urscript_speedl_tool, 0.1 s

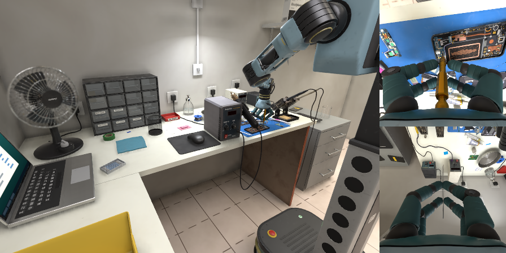R 583 45 1210, -27 82 51, -89 0 -46, 0, tips 19 -7 130, 19 6 130, -19 9 130, -19 -7 131. L 427 426 1093, 0 100 0, -94 0 -33, 13, tips 19 15 109, 19 -15 109, -19 -14 109, -19 15 109. Base. Camera 1214, -1 39 92, 100 2 0

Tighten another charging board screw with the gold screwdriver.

speedl(in_tool([0.000, 0.000, 0.000, 0.00, 0.00, 0.00]), a=5) # right
rq_move(255) # right
set_thumb([0.000, 0.000, 0.000]) # right
set_index([0.000, 0.000, 0.000]) # right
set_middle([0.000, 0.000, 0.000]) # right
set_ring([0.000, 0.000, 0.000]) # right
speedl(in_tool([0.000, 0.000, 0.000, 0.00, 0.00, 0.00]), a=5) # left
rq_move(245) # left
set_thumb([0.000, -0.025, 0.000]) # left
set_index([0.000, 0.025, -0.005]) # left
set_middle([0.000, 0.025, -0.001]) # left
set_ring([0.000, -0.025, 0.000]) # left
set_base([0.000, 0.000, 0.00])
